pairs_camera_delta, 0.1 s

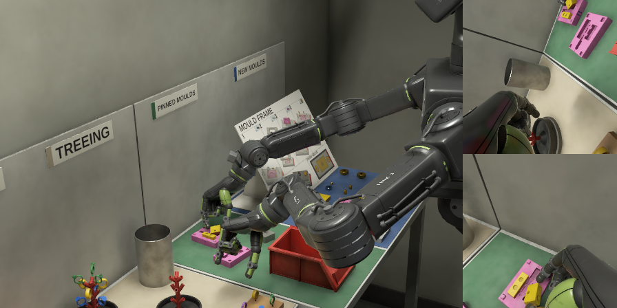R -44 194 1709, -3 98 -20, -90 6 43, 19, tips 15 23 124, 15 69 125, 6 44 73, -10 40 66, -21 39 59. L 5 249 1391, -29 96 -3, 76 22 -61, 50, tips 15 -2 125, 15 -91 125, 7 -44 74, -10 -40 66, -22 -39 59. Base. Camera 847, -4 -93 -37

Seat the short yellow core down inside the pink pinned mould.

R: position x=+0 y=+3 z=+1 rotation rx=+0.1 ry=+0.0 rz=+0.1 grip=+5 thumb thumb_x=+0 thumb_y=-3 thumb_z=+0 index index_x=-1 index_y=+5 index_z=+0 middle middle_x=-1 middle_y=+0 middle_z=+1 ring ring_x=+0 ring_y=+0 ring_z=+0 little little_x=+0 little_y=+0 little_z=+1 | L: position x=+0 y=+0 z=+0 thumb thumb_x=+0 thumb_y=+1 thumb_z=+0 index index_x=+0 index_y=+0 index_z=+0 middle middle_x=+0 middle_y=+0 middle_z=+0 ring ring_x=+0 ring_y=+0 ring_z=+0 little little_x=+0 little_y=+0 little_z=+0 | base forward=+0 left=+0 turn_left=+0.0
